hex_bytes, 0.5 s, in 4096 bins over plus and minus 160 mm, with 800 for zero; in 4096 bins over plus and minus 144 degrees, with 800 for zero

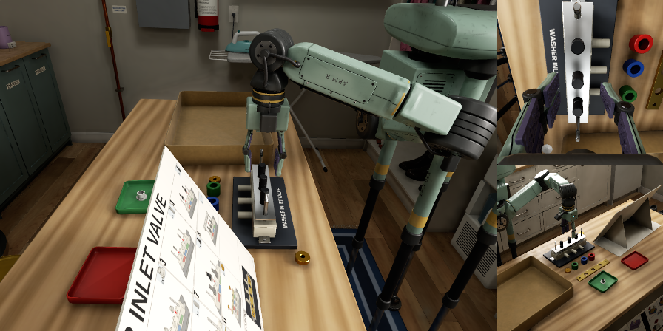R 47 369 612, 0 100 -1, -100 -1 -3, 53. Base. Camera 1383, 2 52 85, 100 -4 0

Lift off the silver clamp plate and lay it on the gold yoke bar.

7FB7EE87F8008008008E3800800800
